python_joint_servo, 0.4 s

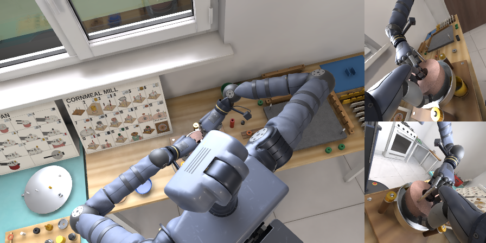R joints 31 82 -61 120 122 -47 -81, 330 -238 134, 0 22 -98, 1 98 22, 24, tips 15 20 124, 15 72 125, 7 45 63, -10 43 56, -22 42 51. L joints 62 18 -93 112 56 -39 7, 329 -145 134, 0 -22 -98, 0 98 -22, 24, tips 15 -20 125, 16 -73 126, 7 -45 62, -10 -43 56, -22 -42 51. Torso joints 748. Base. Camera -67 146 1307, 40 -27 -88, -68 -73 -9
right.servo_j([0.547, 1.433, -1.057, 2.087, 2.138, -0.814, -1.413])
right.gripper.move(0.024)
right.move_thumb(0.015, 0.020, 0.124)
right.move_index(0.015, 0.072, 0.125)
right.move_middle(0.007, 0.045, 0.063)
right.move_ring(-0.010, 0.043, 0.056)
right.move_little(-0.022, 0.042, 0.051)
left.servo_j([1.081, 0.321, -1.629, 1.952, 0.972, -0.689, 0.116])
left.gripper.move(0.024)
left.move_thumb(0.015, -0.020, 0.125)
left.move_index(0.016, -0.073, 0.126)
left.move_middle(0.007, -0.045, 0.062)
left.move_ring(-0.010, -0.043, 0.056)
left.move_little(-0.022, -0.042, 0.051)
torso.move(0.748)
base.move(0.000, 0.000, 0.000)

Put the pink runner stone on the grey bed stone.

right.servo_j([0.545, 1.431, -1.059, 2.090, 2.132, -0.809, -1.409])
right.gripper.move(0.011)
right.move_thumb(0.015, 0.022, 0.124)
right.move_index(0.015, 0.070, 0.125)
right.move_ring(-0.011, 0.043, 0.056)
right.move_little(-0.021, 0.041, 0.051)
left.servo_j([1.079, 0.323, -1.629, 1.954, 0.971, -0.689, 0.117])
left.gripper.move(0.010)
left.move_thumb(0.015, -0.023, 0.124)
left.move_index(0.016, -0.071, 0.125)
left.move_little(-0.021, -0.041, 0.052)
